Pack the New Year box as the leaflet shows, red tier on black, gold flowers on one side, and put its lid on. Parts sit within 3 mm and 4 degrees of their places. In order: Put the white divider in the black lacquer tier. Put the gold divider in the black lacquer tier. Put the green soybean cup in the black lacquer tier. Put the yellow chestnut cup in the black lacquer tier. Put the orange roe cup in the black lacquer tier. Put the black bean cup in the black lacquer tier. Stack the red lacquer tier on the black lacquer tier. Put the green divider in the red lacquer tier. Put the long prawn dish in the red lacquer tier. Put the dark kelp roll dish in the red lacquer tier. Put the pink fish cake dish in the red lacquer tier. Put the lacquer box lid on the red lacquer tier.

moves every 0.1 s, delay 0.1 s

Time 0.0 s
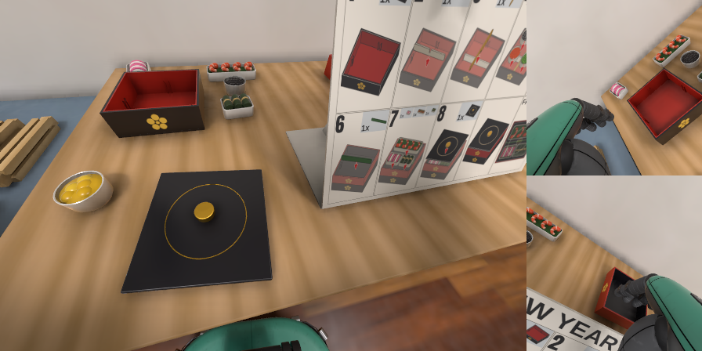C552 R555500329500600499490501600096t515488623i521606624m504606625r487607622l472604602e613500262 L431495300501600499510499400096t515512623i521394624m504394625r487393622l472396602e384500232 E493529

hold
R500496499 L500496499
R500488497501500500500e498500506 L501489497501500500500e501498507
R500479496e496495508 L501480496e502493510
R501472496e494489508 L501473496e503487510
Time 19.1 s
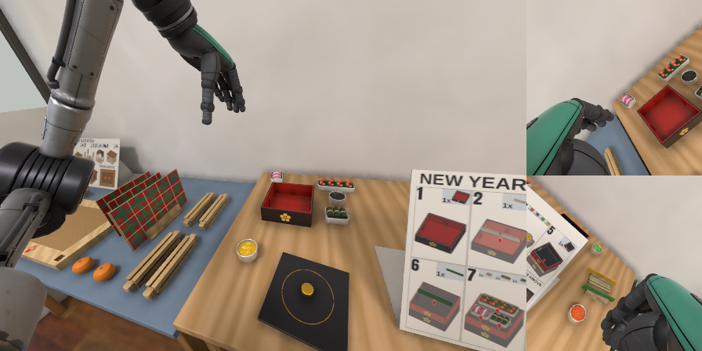C529 R679524245503600505518495598000t515542624i522551626m504550625r488551622l473553609e623533189 L482512342500600499461499408096t515512623i521394624m504394625r487393622l472396602e417526308 E523519

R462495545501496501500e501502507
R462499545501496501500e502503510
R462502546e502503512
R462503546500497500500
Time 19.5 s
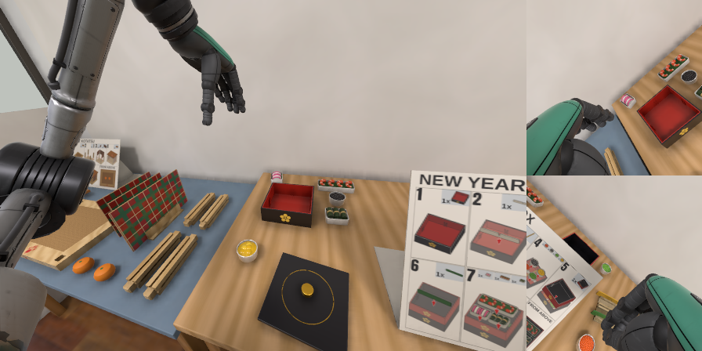C529 R664523263503600505513495599000t515542624i522551626m504550625r488551622l473553609e624534193 L482512342500600499461499408096t515512623i521394624m504394625r487393622l472396602e417527309 E523519

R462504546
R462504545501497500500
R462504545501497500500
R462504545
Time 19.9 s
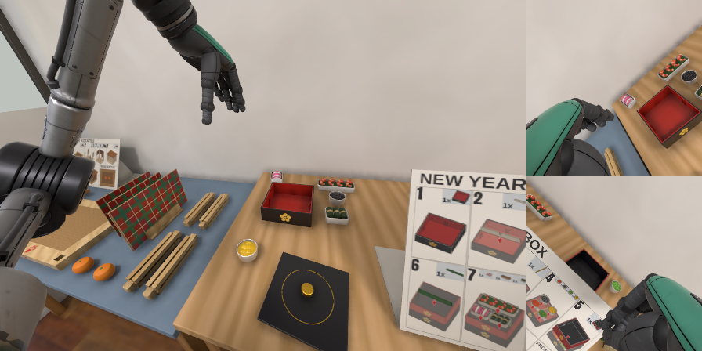C529 R651524279503600505511495599000t515542624i522551626m504550625r488551622l473553609e624535199 L482512342500600499461499408096t515512623i521394624m504394625r487393622l472396602e417526308 E523519

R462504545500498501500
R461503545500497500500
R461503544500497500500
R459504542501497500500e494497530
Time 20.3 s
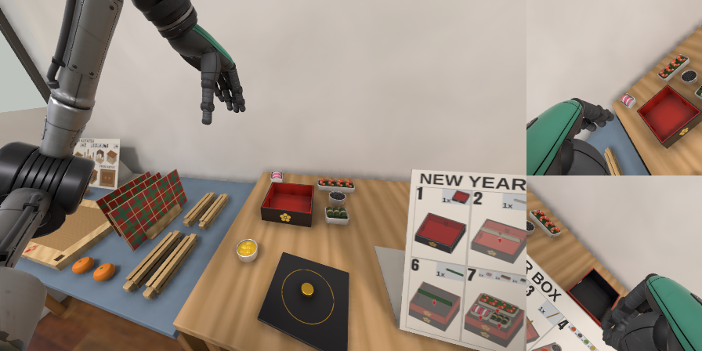C529 R636526297502600505507495600000t515542624i522551626m504550625r488551622l473553609e623536211 L482512342500600499461499408096t515512623i521394624m504394625r487393622l472396602e417526308 E523519

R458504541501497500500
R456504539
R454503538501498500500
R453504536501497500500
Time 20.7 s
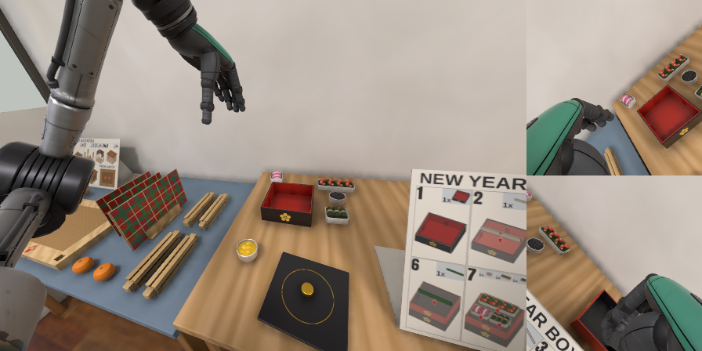C529 R617528316503600505503495600000t515542624i522551626m504550625r488551622l473553609e619535228 L482512342500600499461499408096t515512623i521394624m504394625r487393622l472396602e417526308 E523519

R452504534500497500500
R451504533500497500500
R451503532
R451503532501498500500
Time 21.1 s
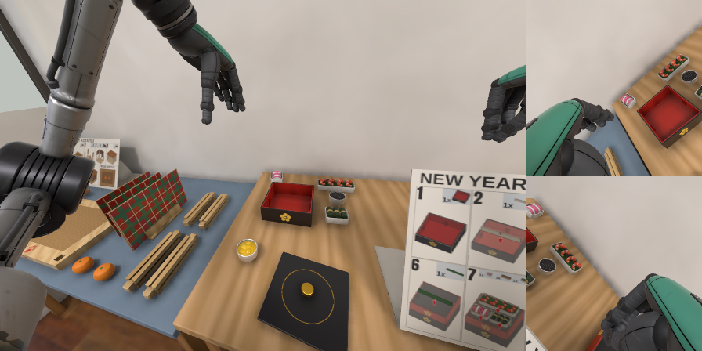C529 R600529328503600505500495600000t515542624i522551626m504550625r488551622l473553609e614535237 L482512342500600499461499408096t515512623i521394624m504394625r487393622l472396602e417526308 E523519

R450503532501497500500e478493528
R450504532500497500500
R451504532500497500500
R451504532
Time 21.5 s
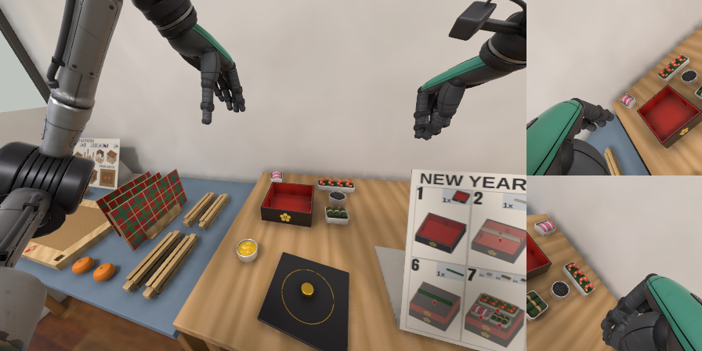C529 R578531343502600505496495600000t515542624i522551626m504550625r488551622l473553609e602532253 L482512342500600499461499408096t515512623i521394624m504394625r487393622l472396602e417526308 E523519

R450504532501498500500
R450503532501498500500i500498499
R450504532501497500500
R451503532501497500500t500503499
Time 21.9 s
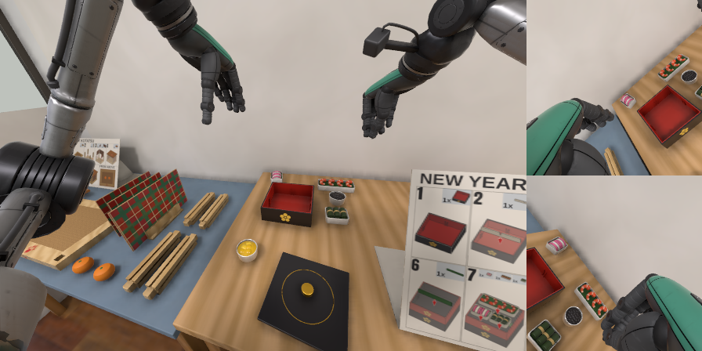C529 R558533356502600505493495600000t515542624i522551626m504550625r488551622l473553609e586528264 L482512342500600499461499408096t515512623i521394624m504394625r487393622l472396602e417526308 E523519

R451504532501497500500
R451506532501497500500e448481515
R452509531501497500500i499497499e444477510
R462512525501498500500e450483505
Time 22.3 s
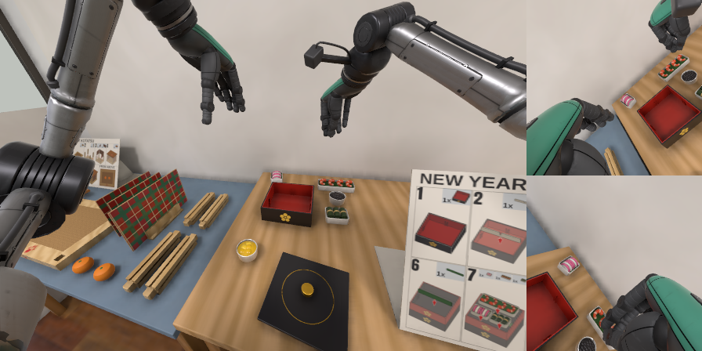C529 R539535369502600505488495599000t514542624i522551626m504550625r488551622l473553609e565521270 L482512342500600499461499408096t515512623i521394624m504394625r487393622l472396602e417526308 E523519

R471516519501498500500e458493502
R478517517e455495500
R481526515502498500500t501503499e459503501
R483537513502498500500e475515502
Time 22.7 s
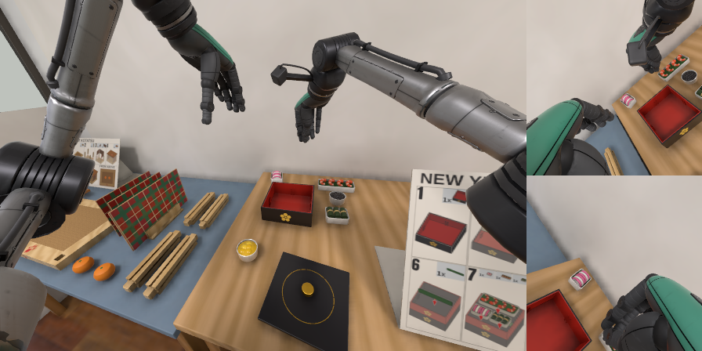C529 R527541376502600505486495599000t514542624i521551626m504550625r488551622l473553609e546518271 L482512342500600499461499408096t515512623i521394624m504394625r487393622l472396602e417526308 E523519

R487550510501498500500e505524506
R493556505501498500500e527529508
R499556502500498500500e532528505
R500555500500497501500e524527503
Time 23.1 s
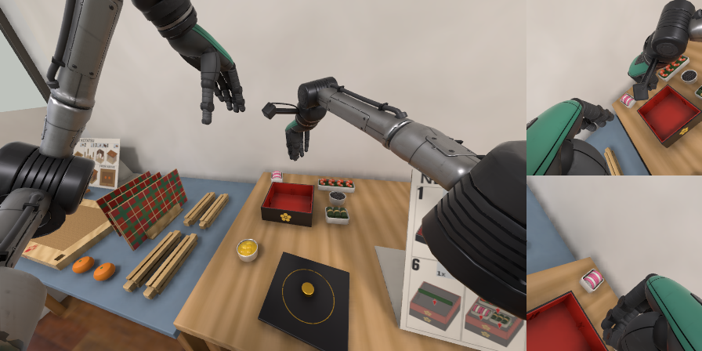C529 R522562380502600506482494598000t515542624i521551626m504550625r488551622l473553609e553529273 L482512342500600499461499408096t515512623i521394624m504394625r487393622l472396602e417527308 E523519

R500549500e514524502
R499535500501498500500
R500522499
R500509500
